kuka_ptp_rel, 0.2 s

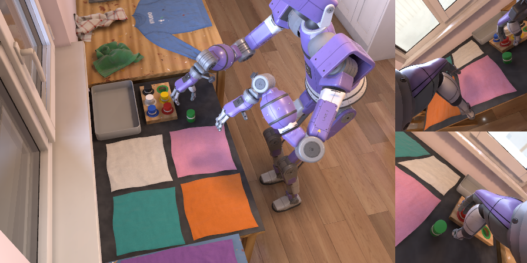R joints 53 18 -30 102 12 -87 32, 559 -115 94, 0 0 -100, 100 0 0, 52, tips 15 13 125, 24 80 125, 6 80 125, -10 40 66. L joints 62 42 -44 137 31 -105 60, 427 130 181, 0 0 -100, -100 0 0, 96, tips 15 12 123, 21 -106 124, 4 -106 125, -12 -107 122. Torso joints 454. Base. Camera 840 1077 1392, -17 -60 -78, -96 28 -1

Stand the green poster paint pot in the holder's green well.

R: PTP_REL {A1 -2.00, A2 -1.69, A3 -2.15, A4 0.91, A5 -3.08, A6 0.21, A7 2.11}
R: GRIP(51.7)
